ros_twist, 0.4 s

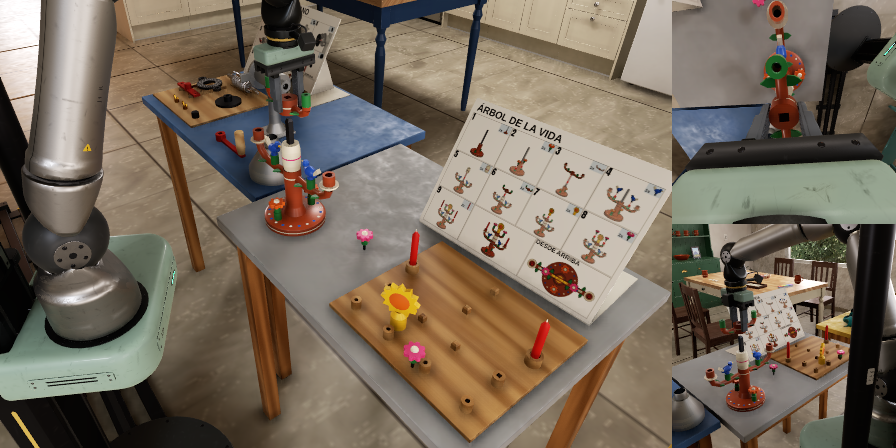R 392 327 1090, 0 0 -100, -85 -53 0, 38. Base. Camera 372 -649 1514, 9 79 -60, 99 -12 -1

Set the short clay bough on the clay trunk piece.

twist: {linear: {x: -0.001, y: 0.002, z: -0.014}, angular: {x: 0.00, y: 0.00, z: 0.00}}
gripper: {position: 0.030}
cmd_vel: {linear: {x: 0.000, y: 0.000}, angular: {z: 0.000}}
